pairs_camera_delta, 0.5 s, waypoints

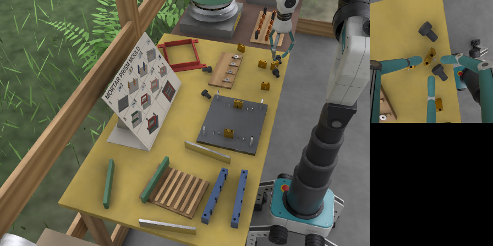R 431 -316 1715, 5 67 74, 48 64 -60, 40, tips 0 -26 199, 23 13 199, -23 13 199. Base. Camera 1166, -4 -67 -74

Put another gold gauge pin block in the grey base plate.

position x=+1 y=+29 z=+32 rotation rx=+0.3 ry=+0.1 rz=+0.5 grip=-1 thumb thumb_x=+0 thumb_y=+0 thumb_z=+0 index index_x=+0 index_y=+0 index_z=+0 middle middle_x=+0 middle_y=+0 middle_z=+0 | base forward=+0 left=+0 turn_left=+0.0
